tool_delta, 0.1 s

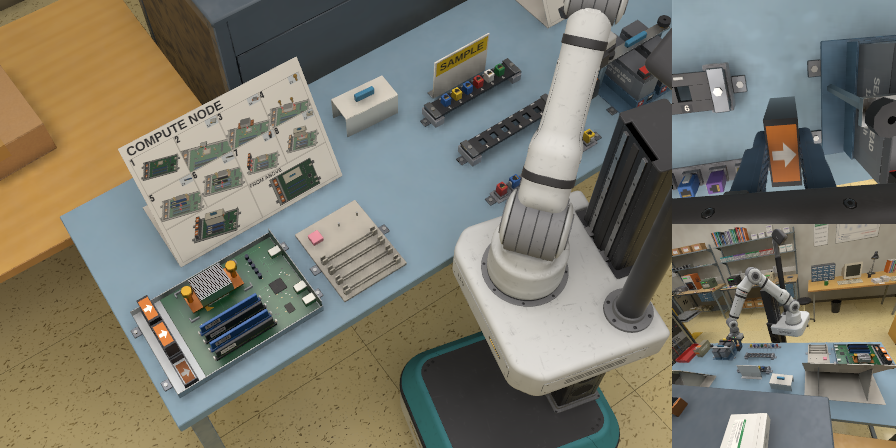R 475 1449 1294, 12 99 8, 82 -14 55, 24. Base. Camera 1558, -5 84 54, 100 6 0

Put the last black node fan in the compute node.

R501478471500500500491 B500500500
